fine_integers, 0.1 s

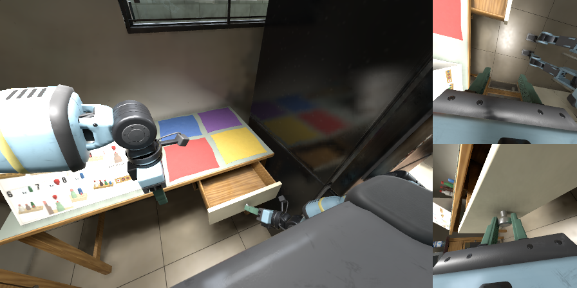R 393 -303 703, 78 44 -45, 0 -71 -70, 27. L 405 19 1044, -1 0 -100, -100 1 1, 61. Base. Head -22 42. Camera 131 -31 1418, 69 -28 -67, -37 -93 0
39301,-30284,70334,-21717,4198,-10389,2728,40512,1884,104351,22045,-22272,-92,6081,0,0,0,-3842,7323

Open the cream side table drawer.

38169,-30319,70240,-21736,4136,-10228,0,40405,1872,104402,22055,-22264,-76,6081,11,1,0,-3838,7324
